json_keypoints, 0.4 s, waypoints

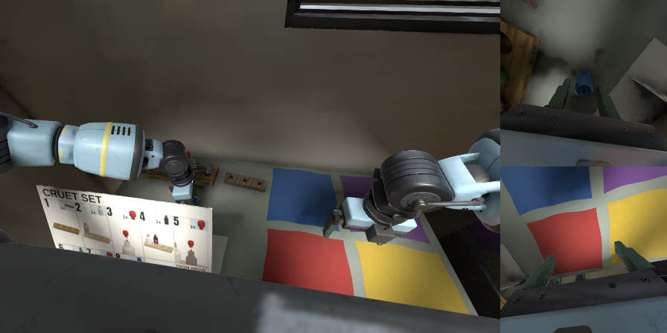R 330 -205 983, 0 0 -100, 0 -100 0, 110. L 435 252 863, -1 -1 -100, -97 -25 1, 48. Base. Head 8 48. Camera 132 11 1408, 66 9 -74, 14 -99 0
{"right": {"points": [329.5, -204.6, 1102.5, 330.0, -139.6, 982.5, 329.9, -269.6, 982.5]}, "left": {"points": [435.7, 253.2, 983.2, 402.3, 243.1, 863.5, 467.7, 260.0, 862.9]}, "base": [0.0, 0.0, 0.000], "head": [0.139, 0.836]}

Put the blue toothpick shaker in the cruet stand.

{"right": {"points": [329.5, -204.6, 1102.7, 329.9, -139.6, 982.7, 329.9, -269.6, 982.7]}, "left": {"points": [434.8, 252.2, 975.6, 401.7, 241.9, 855.9, 467.1, 258.9, 855.4]}}
